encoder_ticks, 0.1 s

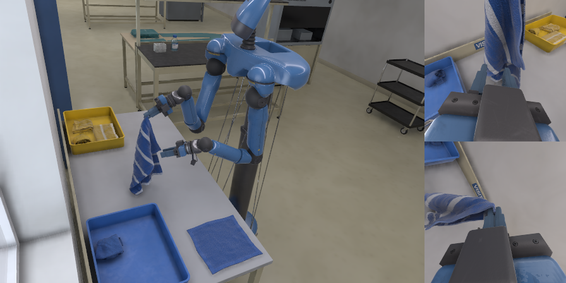R joints -36 25 130 -32 -97 -65, 561 -9 1285, 88 -1 -47, 46 -18 87, 5. L joints -7 -15 132 27 -55 -41, 496 80 1102, 79 -48 -38, -58 -78 -23, 37. Torso joints 770. Base. Camera 971 1324 2045, -44 -72 -54, -88 45 11
1634,2327,3530,1679,939,1308,5,1968,1878,3554,2359,1424,1584,37,770,0,0,2048

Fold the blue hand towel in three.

1634,2312,3528,1680,955,1318,3,1968,1873,3541,2365,1440,1574,37,795,0,0,2048
